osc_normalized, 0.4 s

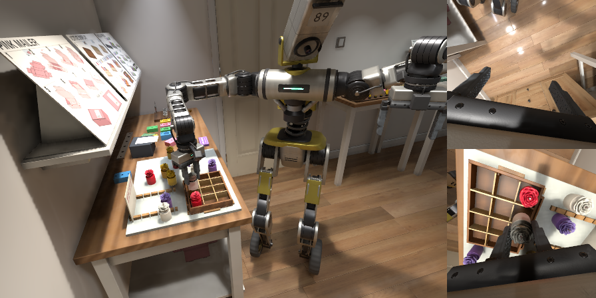R 461 -294 111, 0 0 -100, 92 -39 0, 36. L 330 332 303, 0 0 -100, 0 100 0, 110. Base. Camera 1065 116 597, -81 -37 -46, -38 92 -7

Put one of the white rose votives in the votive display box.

[0.004, 0.009, -0.073, 0.002, 0.000, -0.010, 0.38, 0.000, 0.000, 0.000, 0.000, 0.000, 0.000, -1.00, 0.000, 0.000, 0.000]
